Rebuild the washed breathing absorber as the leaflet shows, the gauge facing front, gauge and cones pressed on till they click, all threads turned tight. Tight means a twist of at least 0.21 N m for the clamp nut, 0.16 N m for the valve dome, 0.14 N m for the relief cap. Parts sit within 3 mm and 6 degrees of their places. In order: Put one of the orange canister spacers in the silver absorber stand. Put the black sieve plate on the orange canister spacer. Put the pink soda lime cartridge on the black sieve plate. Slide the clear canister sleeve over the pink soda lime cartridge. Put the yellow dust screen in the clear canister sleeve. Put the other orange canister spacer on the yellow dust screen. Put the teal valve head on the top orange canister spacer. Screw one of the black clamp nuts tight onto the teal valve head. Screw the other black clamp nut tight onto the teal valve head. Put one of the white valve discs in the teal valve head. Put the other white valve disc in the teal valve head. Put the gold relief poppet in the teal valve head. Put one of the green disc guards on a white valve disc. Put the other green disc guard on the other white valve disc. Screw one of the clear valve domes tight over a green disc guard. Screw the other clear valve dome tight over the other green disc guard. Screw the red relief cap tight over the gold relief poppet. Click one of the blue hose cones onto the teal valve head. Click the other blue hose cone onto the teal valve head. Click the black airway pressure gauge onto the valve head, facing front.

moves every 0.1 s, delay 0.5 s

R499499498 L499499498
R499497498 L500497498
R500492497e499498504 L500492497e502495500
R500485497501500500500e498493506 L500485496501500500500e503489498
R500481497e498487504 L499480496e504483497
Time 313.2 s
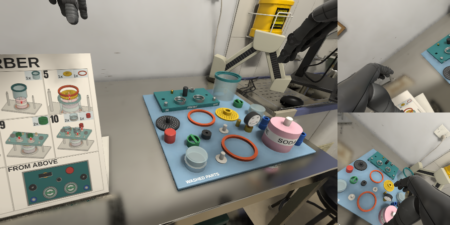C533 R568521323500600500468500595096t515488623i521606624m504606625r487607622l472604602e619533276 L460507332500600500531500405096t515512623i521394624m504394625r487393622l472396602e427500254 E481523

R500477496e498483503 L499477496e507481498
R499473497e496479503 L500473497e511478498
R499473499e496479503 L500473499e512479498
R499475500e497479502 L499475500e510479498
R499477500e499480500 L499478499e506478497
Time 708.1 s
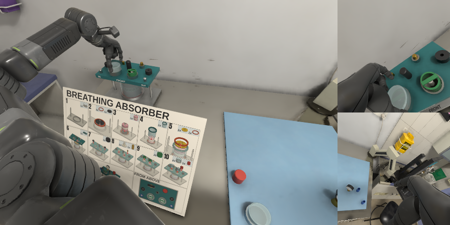C545 R633517232500600500567500574096t515488623i521606624m504606625r487607622l472604602e618533170 L441591414500600500472500404054t517502624i515410625m506457574r490459566l479461559e399557323 E541545

Re499498497 L523499515t504496501e516489514
L528500505
L528499494t508499501
L523499484t508503500
L514499476t507506500
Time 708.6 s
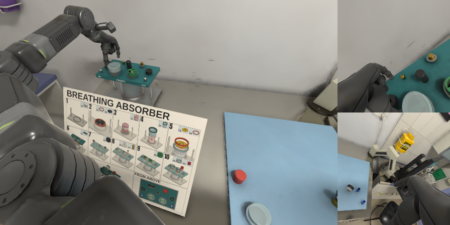C545 R633518232500600500567500574096t515488623i521606624m504606625r487607622l472604602e619534170 L438592426500600499471499404050t510498623i515410625m506457574r490459566l479461560e405555329 E541545

L505499471t504508500
L494500471t501509500
L485500475t498509499
L478500483t496508499
L475501490t494506499
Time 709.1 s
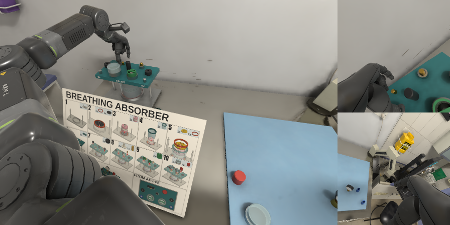C545 R633519232500600500567500574096t515488623i521606624m504606625r487607622l472604602e618533168 L450592425500600500471500404041t516490625i515410625m506457574r490459566l479461560e409552332 E541545

L482502491t493502499e491509488
L491503488t493499500e492511488
L498502490t497497500
Lt500496501
hold
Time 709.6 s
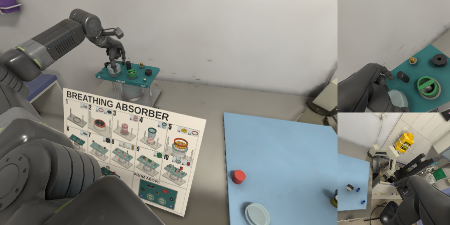C545 R633519233500600500567500574096t515488623i521606624m504606625r487607622l472604602e618533169 L444592414500600500472500404052t521501624i515410625m506457574r490459566l479461560e400557325 E541545

hold
hold
hold
hold
hold
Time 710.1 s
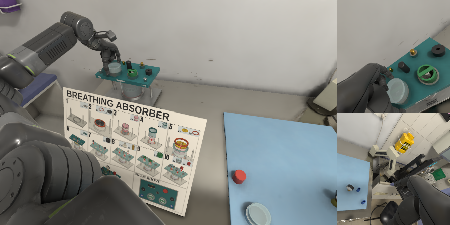C545 R633518232500600500567500574096t515488623i521606624m504606625r487607622l472604602e618533169 L440593410500600500471500404050t514498624i515410625m506457574r490459566l479461560e397560320 E541545

L503497506
L503495513
L495496516500499500500
L486499517500498500500
L487499521501497500500t499495500
L494498525501497500500t499493500
L504499526501497500500t500492501
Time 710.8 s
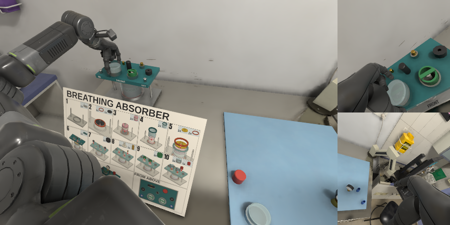C545 R633518232500600500567500574096t515488623i521606624m504606625r487607622l472604602e618533169 L441592412500600500471500404049t515497624i515410625m506457574r490459566l479461560e397560321 E541545

L514499524500497500500t502493501
L522498516500497500500t504494501
L526498507500496500500
L525498497501496500500t507500500
L522499487501497501500t507503500
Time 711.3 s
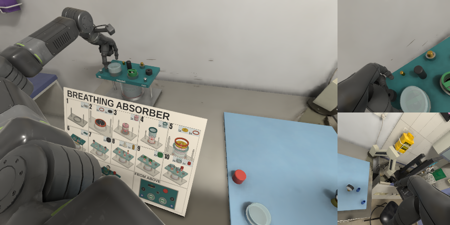C545 R633518232500600500567500574096t515488623i521606624m504606625r487607622l472604602e619533169 L436592423500600500476500403051t513500624i515410625m506457574r490459566l479461560e403556327 E541545

L515499479500497500500t505505500
L506499474500496500500t503507500
L496499473500496500500t500509500
L487499475500497500500t497509500
L480499481500497500500t495508499
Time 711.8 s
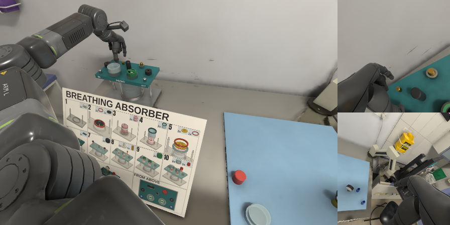C545 R633518232500600500567500574096t515488623i521606624m504606625r487607622l472604602e618533169 L446592428500600500481500402041t514490625i515410625m506457574r490459566l479461560e409552333 E541545

L475500489500497500500t493505499
L473500500499497500500t493502499
L474499509499497500500t493499500
L476499518500497500500t495497500
L480500525500498500500t496495500
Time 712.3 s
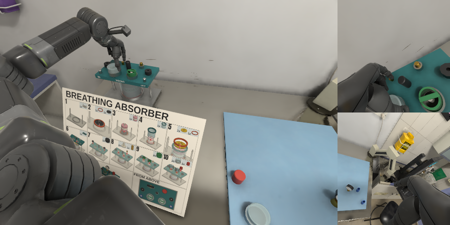C545 R633518232500600500567500574096t515488623i521606624m504606625r487607622l472604602e618533169 L446592416500600500487500401049t522497625i515410625m506457574r490459566l479461560e402556327 E541545

L494500530500498500500t500496500
L509499531500497501500t502497501
L523498525501497501500e526487522
L531499515501497500500e520488515
L533498502501497500500
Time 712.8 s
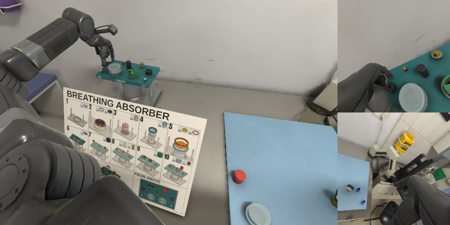C545 R633518233500600500567500574096t515488623i521606624m504606625r487607622l472604602e618533169 L433592420500600500493500400052t513500624i515410625m506457574r490459566l479461560e400557324 E541545

L531498489501496500500
L525499476500497500500
L516499468500497500500
L502498465500497500500
L491498465500497500500
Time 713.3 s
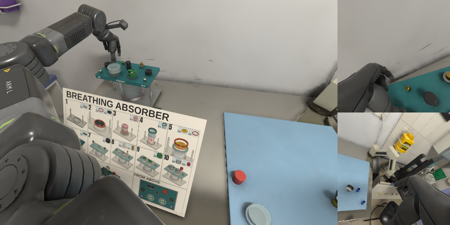C545 R633518232500600500567500574096t515488623i521606624m504606625r487607622l472604602e618533169 L441593432500600500498500400048t514497625i515410625m506457574r490459566l479461560e411551334 E541545

L479500471499497500500
L473500480499497500500
L480501489
L493502495
L501502499
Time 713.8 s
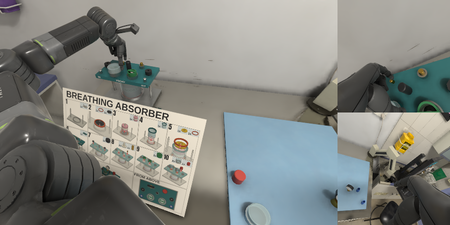C545 R633518232500600500567500574096t515488623i521606624m504606625r487607622l472604602e618533169 L449592418500600501504501400048t515497625i515410625m506457574r490459566l479461560e406554330 E541545

hold
hold
hold
L501499499500483500500t500499500i499502500
L501499499500466500500i500504500
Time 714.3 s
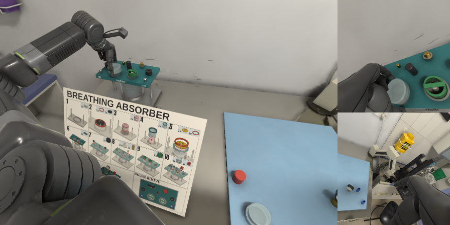C545 R633518233500600500567500574096t515488623i521606624m504606625r487607622l472604602e618533169 L440593411500600500507500400048t515497625i515410625m506457574r490459566l479461560e398559322 E541545

L502499500500458500500t501494500i500508500m500500498r500500498l500499498
L501499501500458501500t500501500i500501500m500500501r500500501l500499500
L501499500500458501500t500500499i500498500m500500501
L501499500500458501500t500501500l500500501e529485523
L501498500500458500500
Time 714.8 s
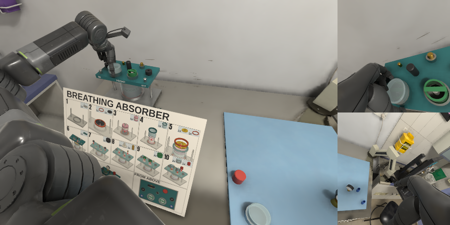C545 R633518233500600500567500574096t515488623i521606624m504606625r487607622l472604602e618533169 L440594410500600500523500403048t515496625i515411625m506457574r490459566l479461560e399558323 E541545

L501498500500458500500
L501499499500459501500e535488520
L501499499500462501500
L501498499500475500500
L500499499500491500500
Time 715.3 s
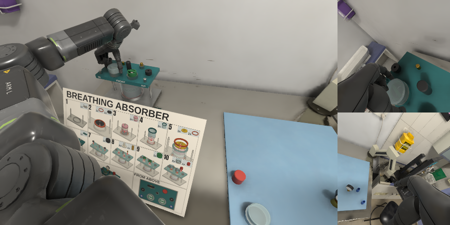C545 R633519233500600500567500574096t515488623i521606624m504606625r487607622l472604602e618533169 L440594410500600500585500448045t515495624i515412625m506457574r490459566l479460560e411552334 E541545

hold
hold
hold
hold
L501499500t500497500i500505500
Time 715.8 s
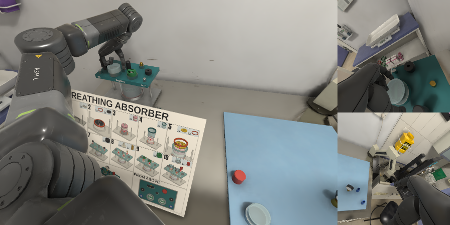C545 R633518232500600500567500574096t515488623i521606624m504606625r487607622l472604602e618533169 L440593410500600500600500506045t515495625i515412625m506457574r490459566l479460560e427547343 E541545

hold
L501498500i500505500
Lt500497500i500505500
L500499500500509500500i500505500
L500499499500524500500t500497500i499500500
L500499499500534500500t500497500i500499500
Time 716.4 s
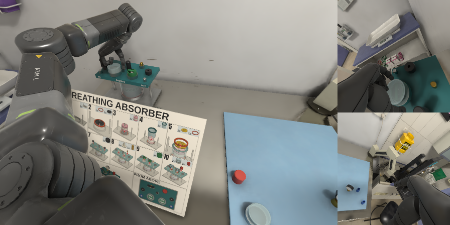C545 R633518232500600500567500574096t515488623i521606624m504606625r487607622l472604602e618533169 L440593410500600500600500506044t515494625i515413625m506457574r490459566l479460560e427547343 E541545

L500499499500538500500t500497500
L500499499500538500500t500497500
L500499499500538500500t500498500i501503500r500500499
L500499499500538499500t500491499i501511499m500500498r500500498l500500498
L500499499500538499500t500484498i501518498m500500497r500500497
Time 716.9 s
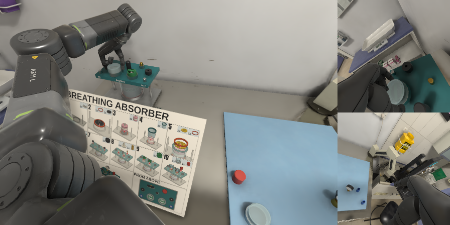C545 R633518232500600500567500574096t515488623i521606624m504606625r487607622l472604602e618533169 L440593411500600500599500489037t515490625i515419625m506457574r490459566l479460560e423547341 E541545

L500499499500538500500t500482497i501518497m500500497r500500497l501500497
L500499499500539500500t500480497i502520497m500500497r500500497
L500499499500539499500m500500497r500500497l501499498
L500499499500538499500m500500497r500500497l500500498
L500499500500538499500m500500497r500500497l500500498e492509489
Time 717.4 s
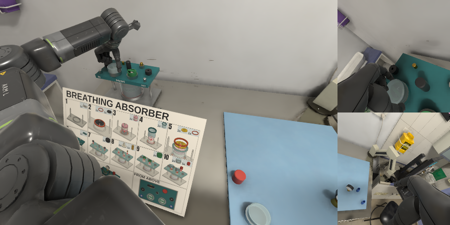C545 R633518232500600500567500574096t515488623i521606624m504606625r487607622l472604602e618533169 L440593411500600500568500427034t516487625i515419625m506457574r490459566l479460559e407553331 E541545

L500499500500538500500
L500499500500538500500t497481497m500500497r500499497l500499498
L501499500500538500500
L502499500500533500500t493481497i503520497m500500497r500499498l500499498
L501499500500498500500
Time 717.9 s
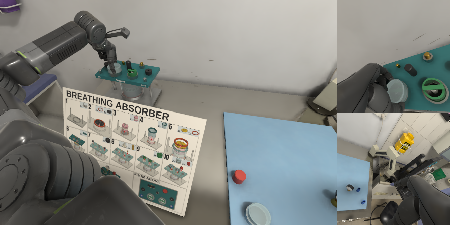C545 R633518232500600500567500574096t515488623i521606624m504606625r487607622l472604602e618533169 L441593411500600500504500400032t517486625i515420625m506457569r490459561l479460555e398559322 E541545

Lt487482496m500499498r499499498l500499498
hold
hold
hold
hold
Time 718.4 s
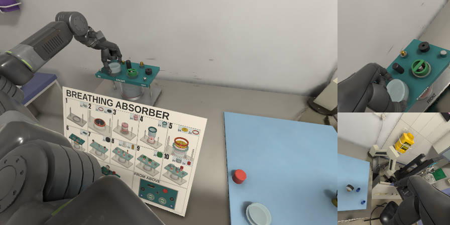C545 R633517232500600500567500574096t515488623i521606624m504606625r487607622l472604602e618533170 L441593411500600500442500419031t523485625i513421625m506457565r490459558l478459553e398559322 E541545

hold
Le502504500
hold
Re500500500 Le502507501
hold
Lt491481497i504520497m500499499r500499500e503507502
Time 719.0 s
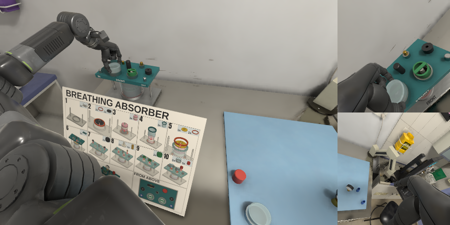C545 R633518232500600500567500574096t515488623i521606624m504606625r487607622l472604602e618533170 L441593411500600500453500412033t518486624i514421625m506456563r490458556l478458551e397559321 E541545

L499499500
Le502506501
Lt490481496e502507501
hold
hold
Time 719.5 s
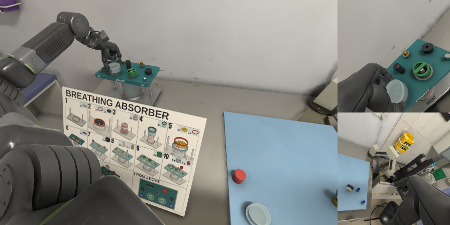C545 R633517232500600500567500574096t515488623i521606624m504606625r487607622l472604602e618533170 L441593411500600500453500412033t518486624i514421625m506456563r490458556l478458551e397561321 E541545

hold
L499499500500502501500t494490499i501510499
L499498500t501500500i500501500
L500489500t500501500i500499500
L503479498t500502500i501499500
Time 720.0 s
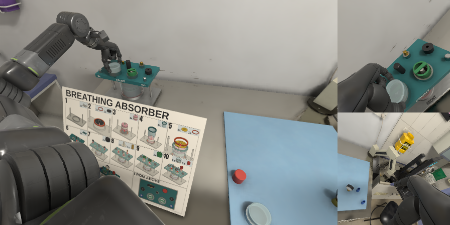C545 R633518232500600500567500574096t515488623i521606624m504606625r487607622l472604602e618533170 L440593411500600500453500412033t518486625i516421625m506455562r490457556l478458551e398565322 E541545

L513471491500502500500t499502500i500498500
L524472483500503500500t499504500i500496500m500501502r500501501l500501501
L534484475500504500500t498509500i499491500m500502506r500501502
L541498469500504500500t498512500i500488500m500502507r500502506l501502505
L543505467499504500500t498510500m500501507r500501504l501501504
L544506467499504500500i500495500m500500506l501501506
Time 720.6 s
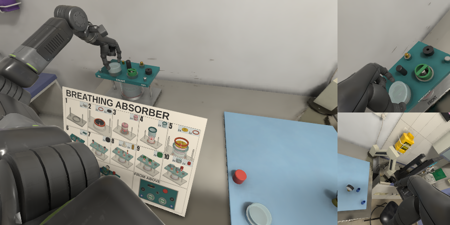C545 R633517232500600500567500574096t515488623i521606624m504606625r487607622l472604602e618533169 L441587410500600500452500412036t518488625i516419625m506455562r490457556l478458551e399563322 E541545

L544505468500504500500r500502503
L544505468500504500500r500502503l500501504
L544505467499504500500m500500501r500501503l500500502
L544505468499504500500m500500501
L543505468500504499500r500499501
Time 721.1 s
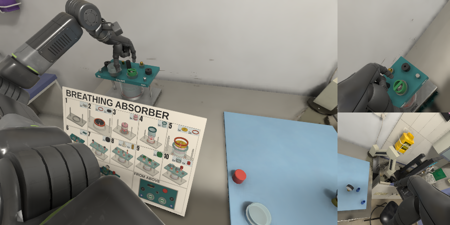C545 R633517232500600500567500574096t515488623i521606624m504606625r487607622l472604602e618533170 L461583395499600500446499416054t516501625i515406626m506457570r490459561l478460555e398563322 E541545

L543505468500504499500r500499501
L544505468500504500500r500499501
L544505467500505500500
L543505468499505499500r500500501e524472517
L543505468499504499500e529469518
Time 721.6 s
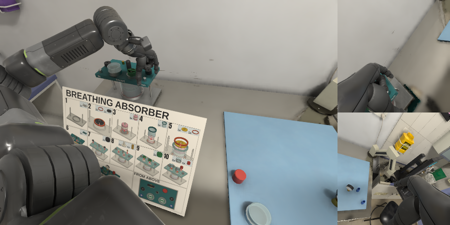C545 R633517232500600500567500574096t515488623i521606624m504606625r487607622l472604602e618533170 L483586377499600500440499420056t515502625i515405626m506457574r490461564l478461560e400559325 E541545

L542505467500504500500
L542507465500504500500
L540505464500504499500
L538505463500504499500e544476514
L535505460500504500500e548475511
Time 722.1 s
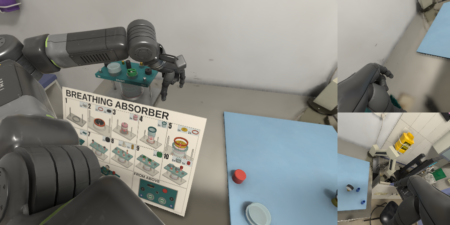C545 R633518232500600500567500574096t515488623i521606624m504606625r487607622l472604602e618533170 L506589360499600500433499425056t515502625i515405626m506457574r490460566l478461560e410547333 E541545

L533505458500504500500e549479509
L530505456500504499500e550483506
L528505455500504499500e553485502
L526505453499504500500e554486499
L523505453499504500500e554489495
